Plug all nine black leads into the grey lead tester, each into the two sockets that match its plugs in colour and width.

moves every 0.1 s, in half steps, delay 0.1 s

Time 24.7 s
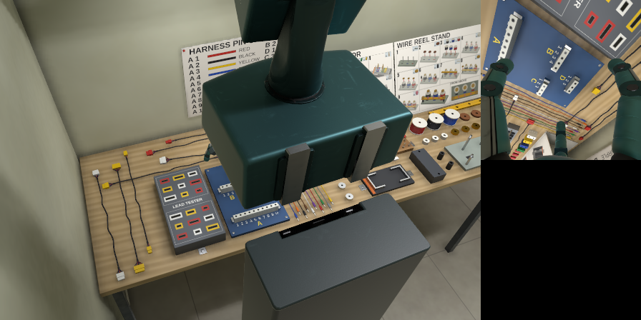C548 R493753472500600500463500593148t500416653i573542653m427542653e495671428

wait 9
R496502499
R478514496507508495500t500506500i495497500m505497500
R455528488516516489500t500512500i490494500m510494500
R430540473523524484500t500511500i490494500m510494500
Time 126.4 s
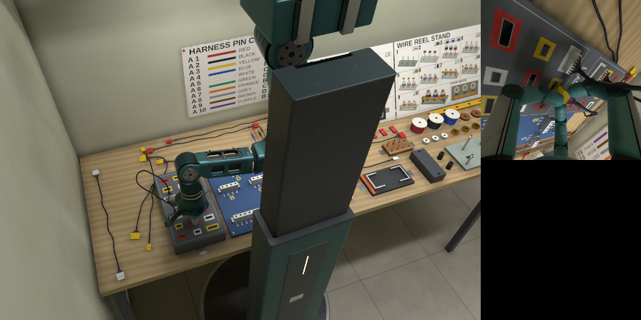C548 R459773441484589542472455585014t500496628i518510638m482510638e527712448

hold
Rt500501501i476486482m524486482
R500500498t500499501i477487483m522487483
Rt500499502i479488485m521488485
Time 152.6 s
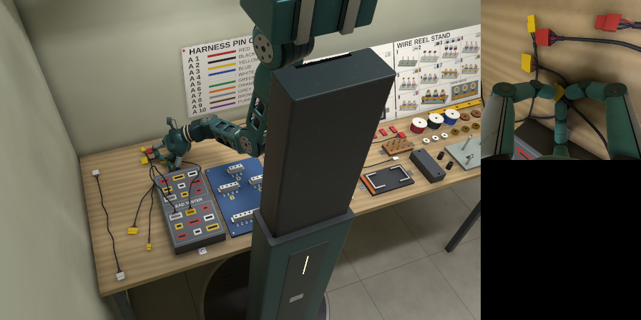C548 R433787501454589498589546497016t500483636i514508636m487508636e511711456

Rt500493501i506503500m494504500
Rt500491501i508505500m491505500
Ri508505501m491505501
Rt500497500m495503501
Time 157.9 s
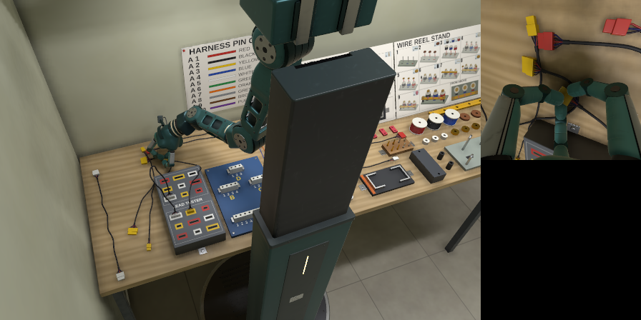C548 R430785501469595493595531493011t500495631i517510640m486508636e506710459

R500492500t500498502i484491488m512493493
Ri485492489m511494494
R500500502t500497502i486492490
Ri487492491m510495495
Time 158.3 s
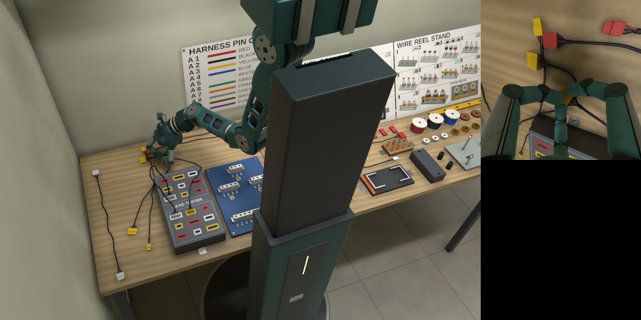C548 R430782501469595493595531493011t500494631i517510640m486508637e507710458

Rt500497502i487493491m509495495
R516496511502510500500t500498502
R543494530508526503500
R560496539509536504500i487492490
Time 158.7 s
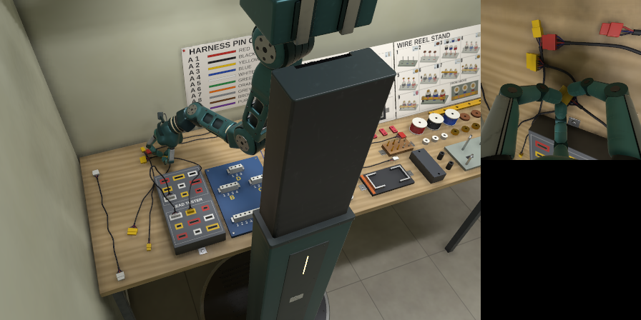C548 R431781502469595495595531491013t500492632i517510641m487508637e508711457

R558502539509536504500m509495494
R547508533509534504500t500500501
R538516527509532504500
R529518522508524503500
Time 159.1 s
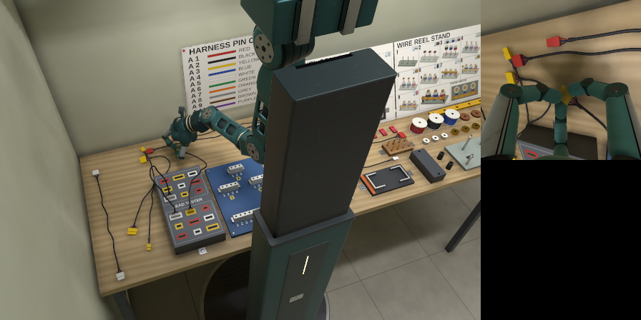C548 R443782510466594510588535469013t500492632i517510641m487508637e516712450

R521518516504512501500
R514516511
R507514505500502500500
R502512500
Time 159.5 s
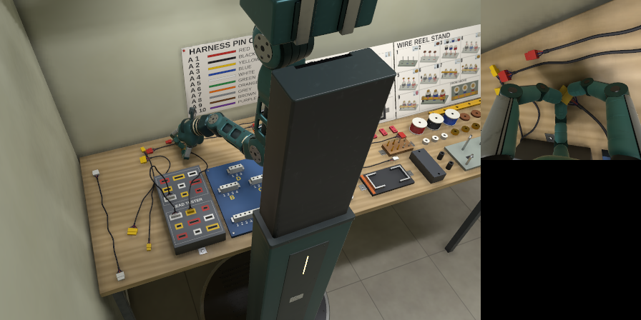C548 R448785514466593516584538460012t500492633i517510641m487508637e517712448

R500510498
R500512498
Ri486492490m510494494
Rt500501500i485491489
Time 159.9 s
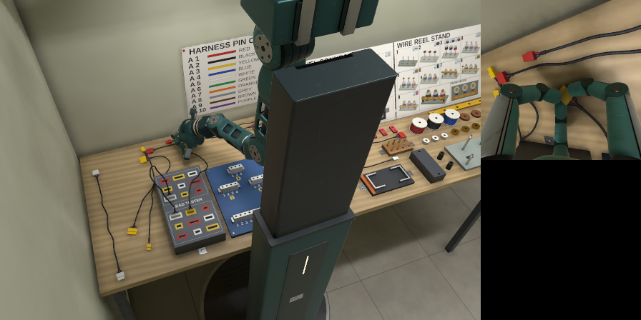C548 R448786515466592517583538460013t500492632i518510640m486508637e517712449

Ri484491488m512493493
Ri483490488m512493492
R500500502500500500500t500501500
hold
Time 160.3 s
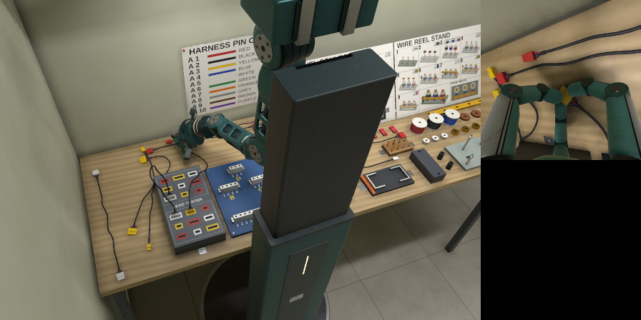C548 R448786515466593517583538459012t500493632i517510640m486508637e517712449

R498502502
hold
hold
R500500500500500500500
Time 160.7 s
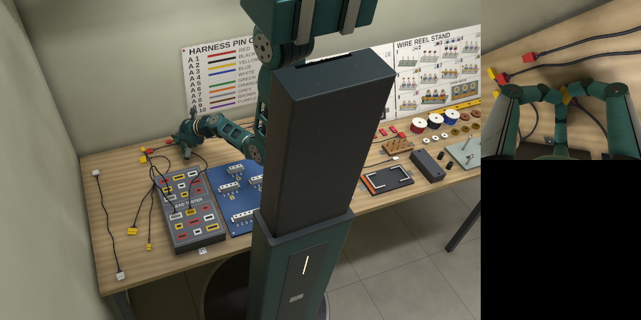C548 R448786515466593517583538459012t500493632i517510640m486508637e517712449

hold
hold
hold
hold
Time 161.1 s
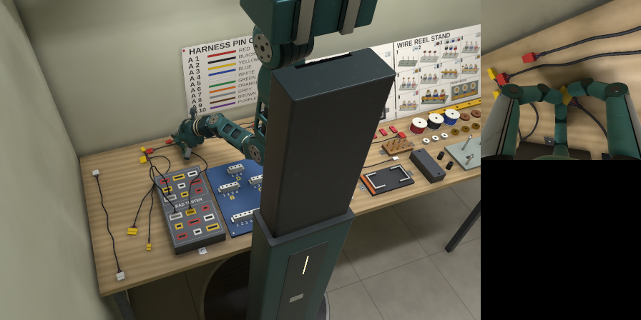C548 R448786515466593517583538459012t500494632i517510641m486508637e517712449

Rt500496502i488493490m508495495
Rt500488504i497498494m499500498
Rt500482506i504502496m493504500
Rt500484503i505503496m491505500
Rt500492501i505503498m492505501
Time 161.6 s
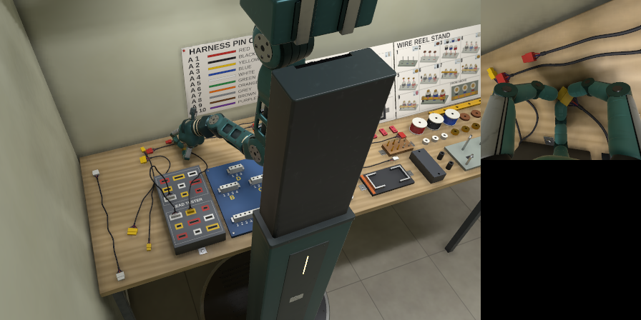C548 R448786515466593517583538459022t500482636i518510638m484509636e517712449

Rm496502500
Rm499500500
Ri500500501
hold
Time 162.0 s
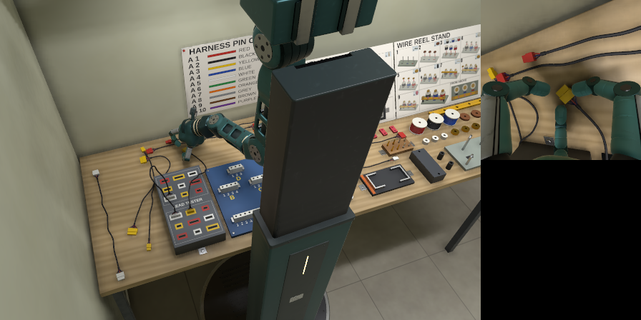C548 R448786515466593517583538459036t500474637i523513636m477513637e517712449

hold
hold
hold
hold
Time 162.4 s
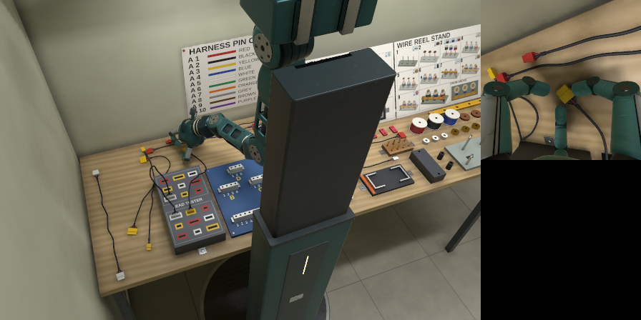C548 R448786515466593517583538459036t500474637i523513637m477513637e517712449

R500496498
R503490494500498500500
R510480488502498509500
R520474481507498516500
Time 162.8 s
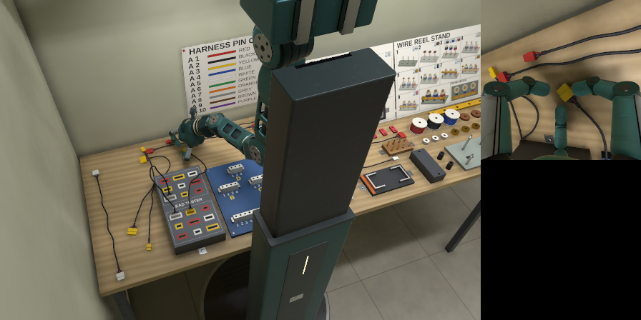C548 R448785514466593517583538460036t500474637i523513637m477513637e517712448

R522480480507498516500
R519490485508500514500
R509496494504500509500
hold
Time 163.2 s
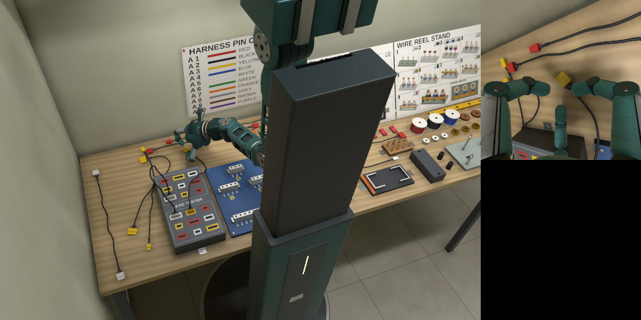C548 R452781511456587522579549463036t500474637i523513637m477513637e522712440

R500502502
hold
hold
hold
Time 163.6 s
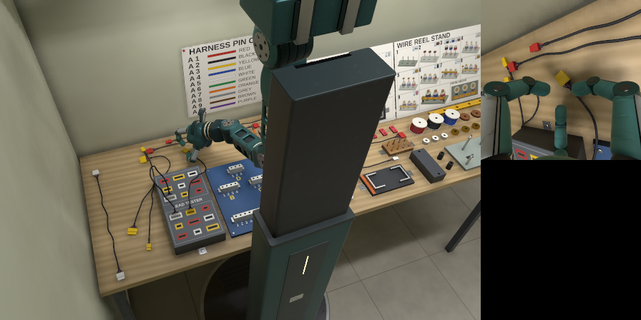C548 R452781511455587522578550463036t500474637i523513637m477513637e522712440

hold
hold
hold
R497484508513494496500
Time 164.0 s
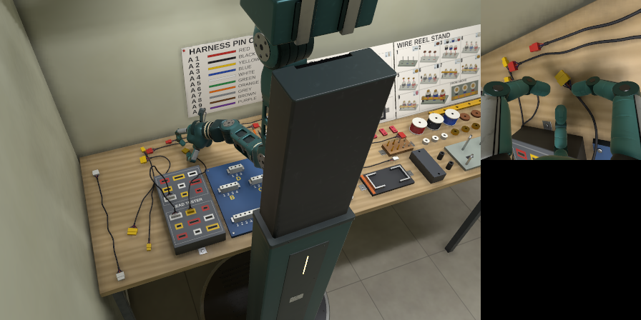C548 R453781511455587522578550463036t500474637i523513637m477513637e522712440

R491466515526488491500
R489452518539482485500
R488444522548478480500
R489442524551478479500
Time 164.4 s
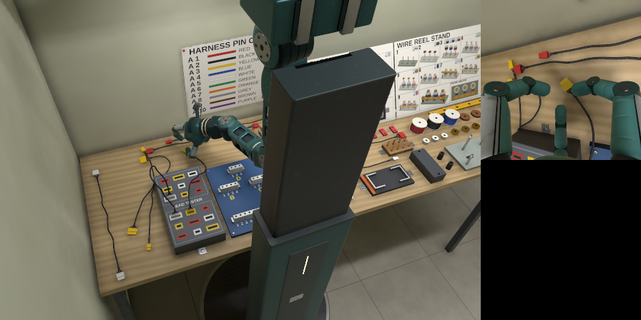C548 R451774514459585534584550479036t500474637i523513637m477513637e524712439

R490444523551478477500
R490450521551478475500
R492454521552480473500
R494460519550482471500
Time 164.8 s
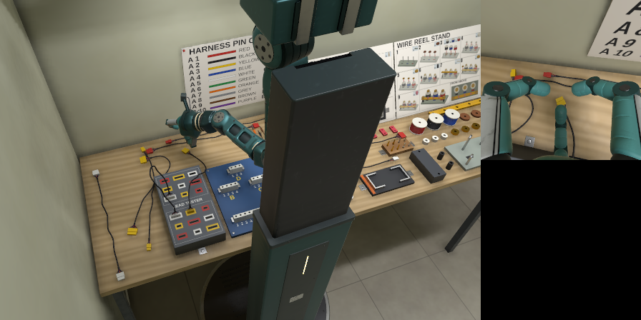C548 R449762519465574558593535511036t500474637i523513637m477513637e526712437

R495464517550482471500
R497468516548482470500
R497470514549482468500
R497474514547482466500
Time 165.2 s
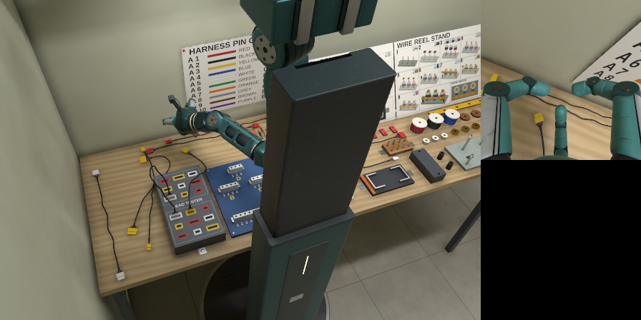C548 R448753524471555579595505532036t500474637i523513637m477513637e527712437

R498478512547484466500
R498480512547484464500
R498484510545484464500
R499486508545484464500
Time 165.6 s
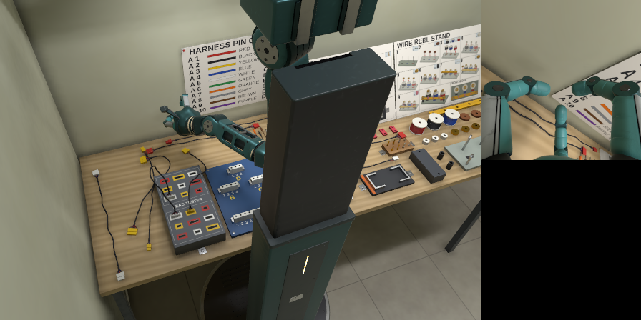C548 R448747527471531591586467539036t500474637i523513637m477513637e528711438

R501488506545484464500
R501490506544486461500
R501492506544486461500
R499492506544484461500
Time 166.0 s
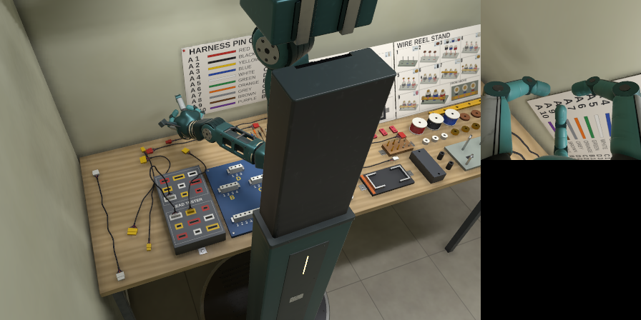C548 R447744528466509594567433531036t500474637i523513637m477513637e528712438

R499494506542484461500
R499494504542486459500
R500496502542486459500
R500498500542484459500
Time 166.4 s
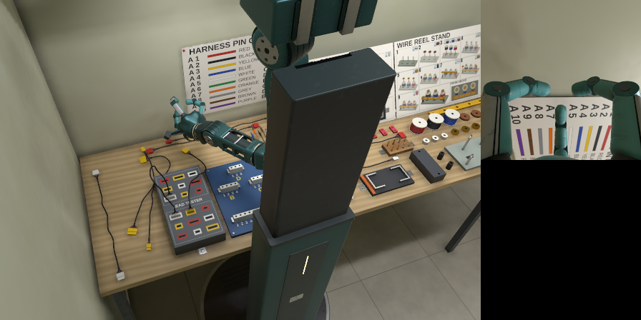C548 R447742529454490589540409511036t500474637i523513637m477513637e527712438

R500500500542484459500
R500500500540484459500
R498500500540484459500
R498504498540484459500
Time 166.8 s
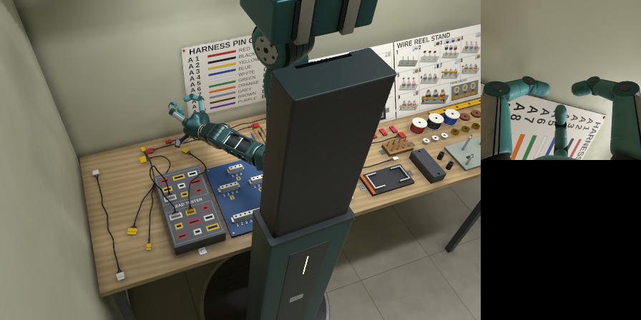C548 R446741529439481577510402483036t500474637i523513637m477513637e527712438

R499504496540484459500
R499504496538484458500
R499506494539484456500
R499506492539482456500
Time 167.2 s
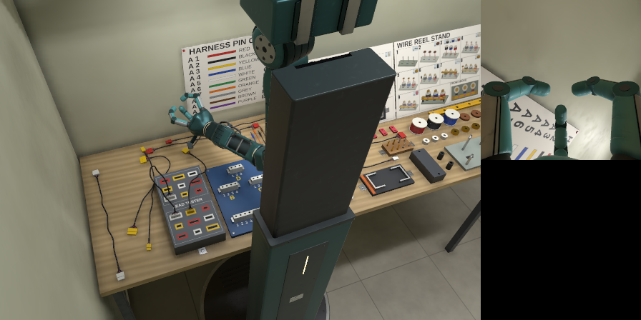C548 R445742528424482562484413454036t500474637i523513637m477513637e526712438

R499508492538482458500
R497508493538482458500
R497508493539482456500
R498508491537480456500
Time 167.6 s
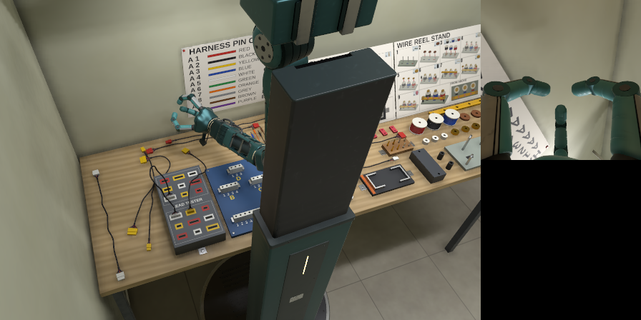C548 R444745525412493547467439428036t500474637i523513637m477513637e525712437

R498512489536480458500
R500512490536480458500
R499514492539480456500
R500516490539478456500
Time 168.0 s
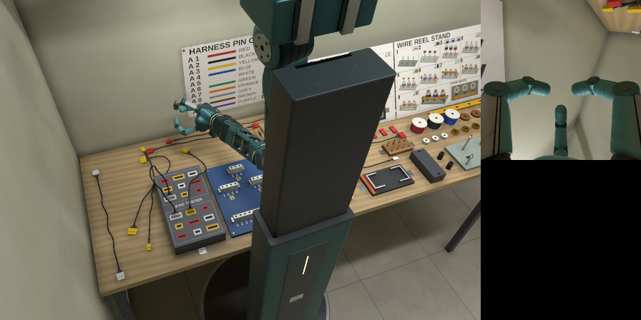C548 R444748523407513534464474410036t500474637i523513637m477513637e525712437

R500516490536478458500
R500518490536478458500
R502518490536478458500
R504520489534476457500
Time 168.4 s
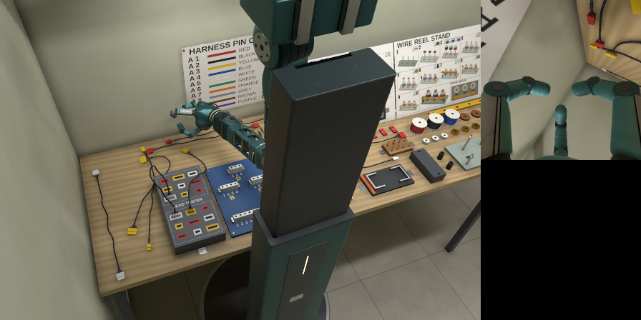C548 R444752520410536525477511403036t500474637i523513637m477513637e525712436

R504522487534476457500
R505524485534474457500
R505526485532476461500
R505516493519484475500
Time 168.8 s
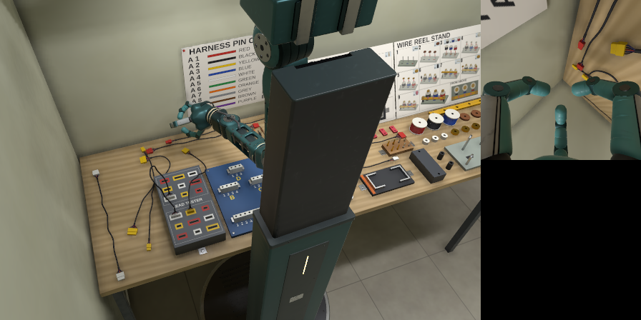C548 R445758517421557521504539408036t500474637i523513637m477513637e525711436

R502504498
R500500500
hold
hold
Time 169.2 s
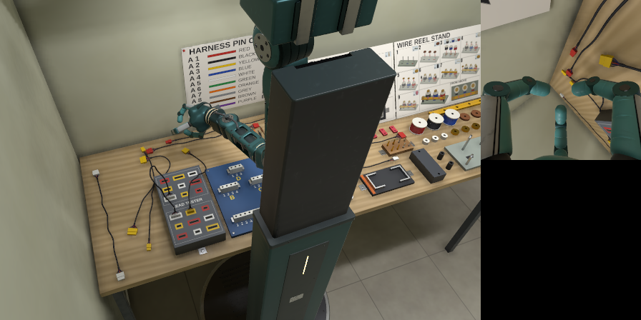C548 R446760516426564521515546412036t500474637i523513637m477513637e525711436

R505514493515488482500
R509528483529476465500
R514536480532472457500
R516540479530470457500
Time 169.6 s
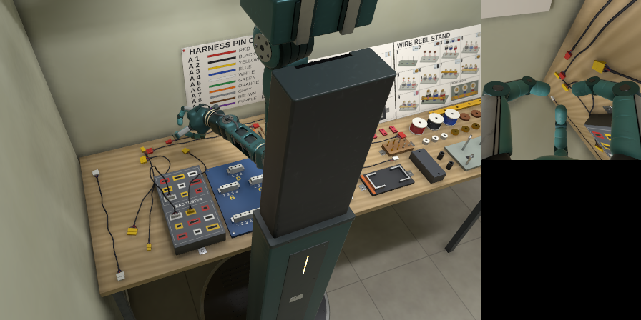C548 R447764515433571522528552419036t500474637i523513637m477513637e526711436

R521544475530470457500
R521544475528470458500
R518536481520476469500
R512522488512484480500
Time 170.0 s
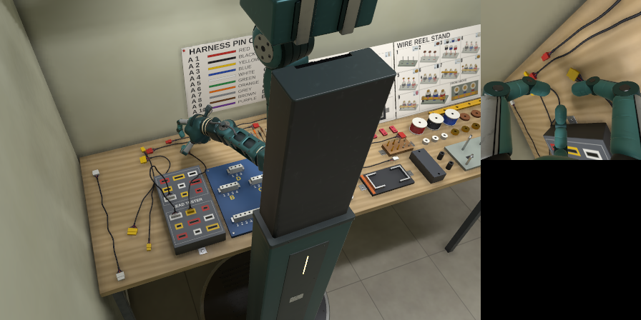C548 R452773510453584527562553442036t500474637i523513637m477513637e527711435

R505510493
R500502498500498498500
R500500500
hold
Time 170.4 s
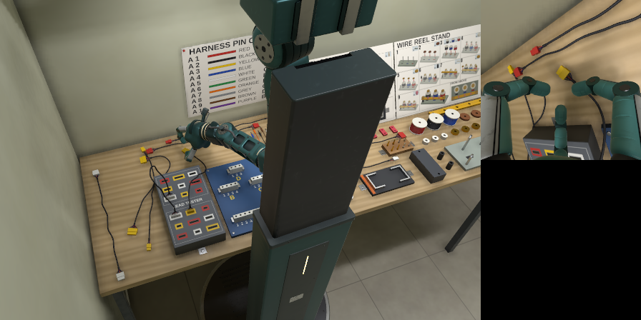C548 R453776508459587529571550450036t500474637i523513637m477513637e528711435

R497504504
R486522520500504500500
R477542534500506500500
R475546534500504500500
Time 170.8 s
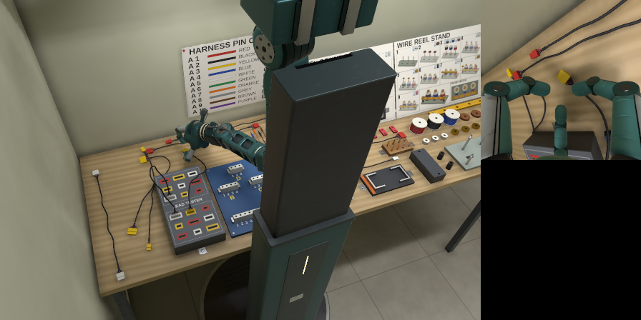C548 R451779511460587530570550449036t500474637i523513637m477513637e526712437

R481538525
R492524513
R499512504500502500500
R502508498
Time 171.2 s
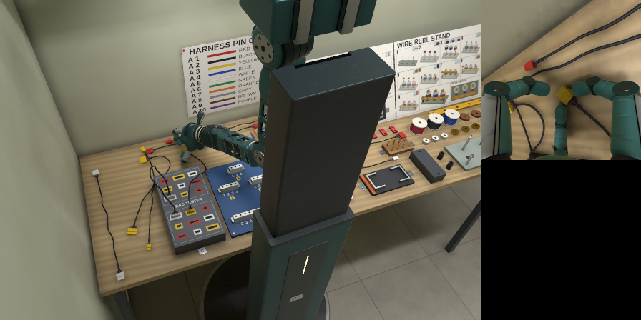C548 R448787516460587530569550448036t500474637i523513637m477513637e520712445

hold
hold
hold
Rt500506499i495497500m505497500
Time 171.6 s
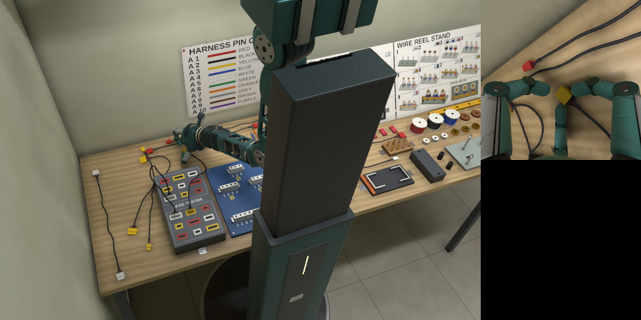C548 R448787515460587530569550447035t500474637i522513636m478513636e520712445

Rt500511499i491495500m509495500
Rt500511500i490494501m510494501
Rt500498499i499499499m501499499
R500504500t500499497i493496494m507496494
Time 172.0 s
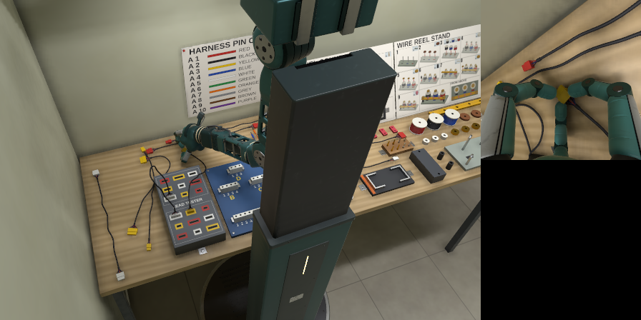C548 R448787515460587530569550447021t500485636i518510638m482510638e520712445

Rt500504494i487492488m513492488
Rt500510493i482490485m518490485
hold
Rt500503498
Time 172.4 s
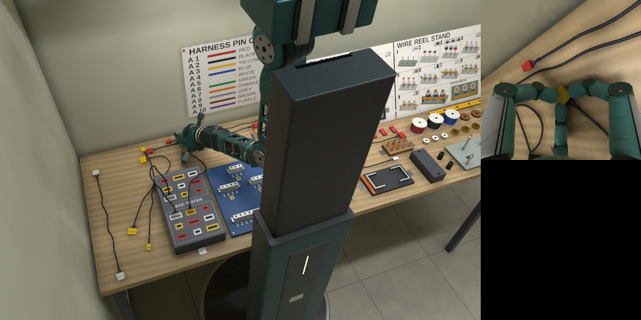C548 R448787515460587530569550447018t500489629i518510636m482510636e520712445

Rt500500501
hold
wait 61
R500496500
R500488500
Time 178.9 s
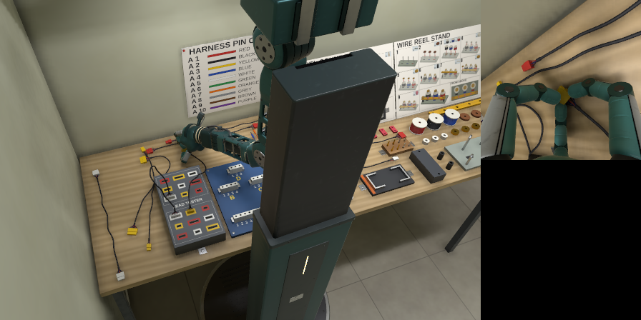C548 R448787515460587530569550447018t500490630i518510636m482510636e519712445

R498476502
R498464498502502502500
R496446487509510508500
R489430480516520513500
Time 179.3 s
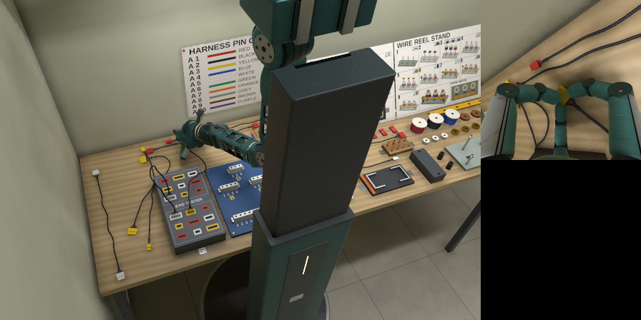C548 R448781515460586532567551447018t500490630i518510636m482510636e521712443

R488438479512520512500
R491456482504514509500
R493466484499510504500
R492466486499510504500
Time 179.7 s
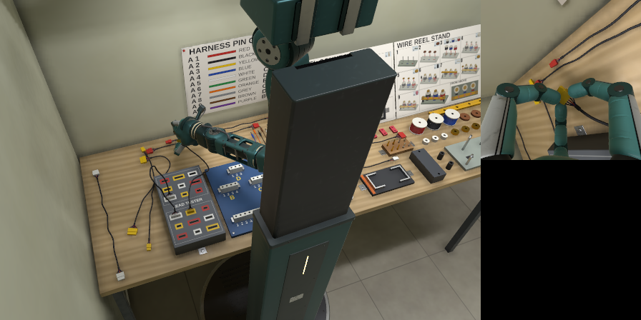C548 R446769511458580543556560443018t500490630i518510636m482510636e528711438

R494466487501510504500
R491456480499514506500
R484432467493520507500
R480416456485522503500
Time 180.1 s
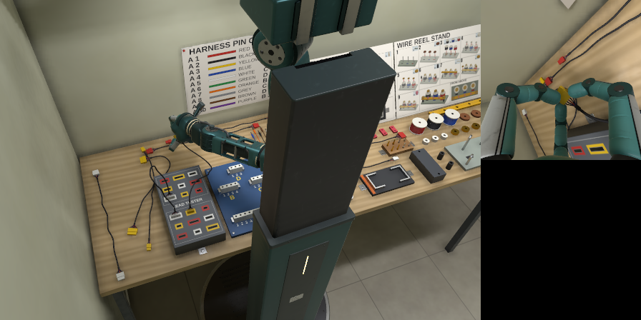C548 R444760507459579546547561437018t500490630i518510636m482510636e532711438

R477414447478520500500
R474418442470518499500
R474426440463514493500
R475446438456510486500
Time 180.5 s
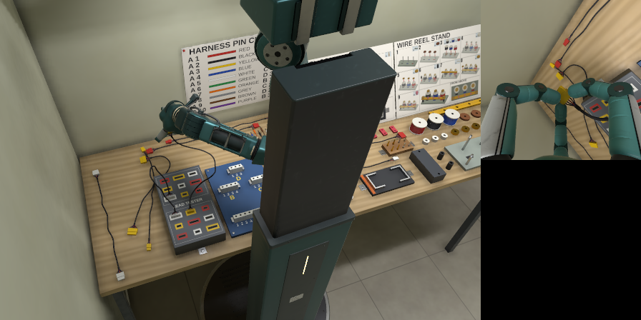C548 R439742495465586536537548420018t500490630i518510636m482510636e530712442

R477480439451506479500
R481516446449504470500
R486550455448504464500
R490572464448504460500
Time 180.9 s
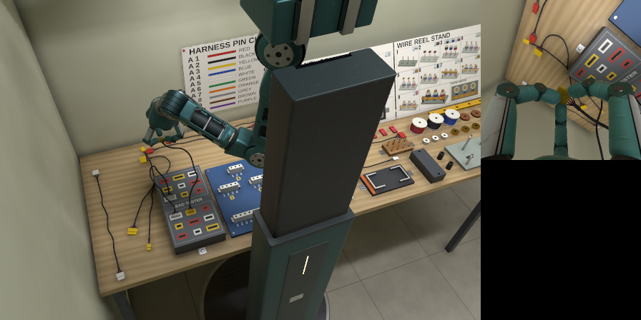C548 R435741481483598504538510408018t500490630i518510636m482510636e513712447

R496580467450502460500
R501576470454504465500
R505564474461506470500
R507548473471504478500
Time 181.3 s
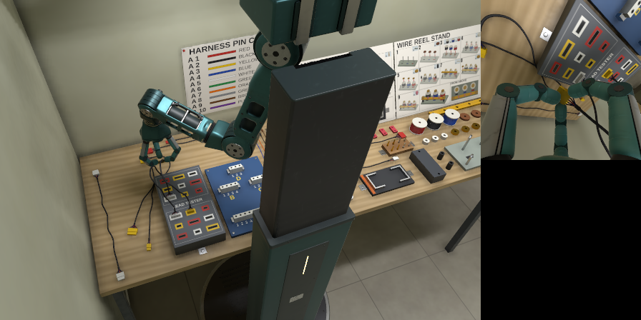C548 R436758473510594468532466412018t500490630i518510636m482511636e498709453

R513534462487502492500
R516530456
R515534462
R511540474500500500500
